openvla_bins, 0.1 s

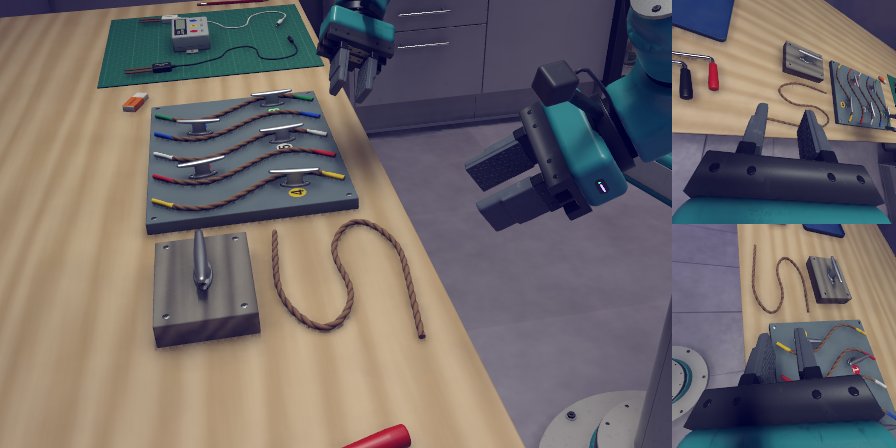R 21 -187 1019, -10 90 -43, -92 -24 -29, 27. L 138 -29 675, -82 43 37, -10 -75 65, 39. Camera 1383, -3 -84 -54

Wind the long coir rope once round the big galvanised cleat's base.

122 134 120 130 134 123 73 124 132 134 124 138 134 105
